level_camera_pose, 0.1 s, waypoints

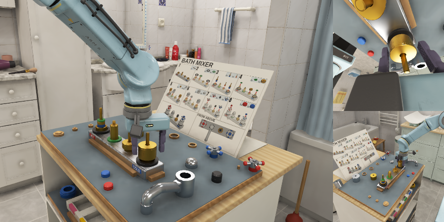R -62 292 593, 0 100 0, 95 0 30, 58. Base. Camera 1179, 1 30 95, 100 -4 0
R485573398500600500595500530058 B500500500

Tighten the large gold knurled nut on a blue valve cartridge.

R487573395500600500558500582058 B501500500
